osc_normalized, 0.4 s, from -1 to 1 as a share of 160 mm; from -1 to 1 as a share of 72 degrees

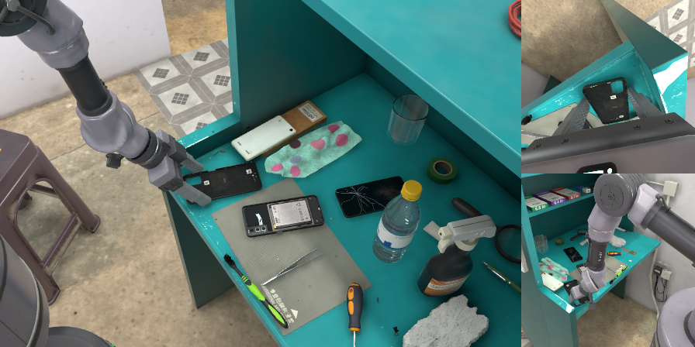R 395 -362 21, 22 -48 -85, 91 41 0, 77. Camera -207 -610 911, 59 11 -80, 18 -98 -1

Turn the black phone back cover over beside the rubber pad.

[-0.172, 0.070, 0.243, -0.027, 0.027, 0.056, -0.35]
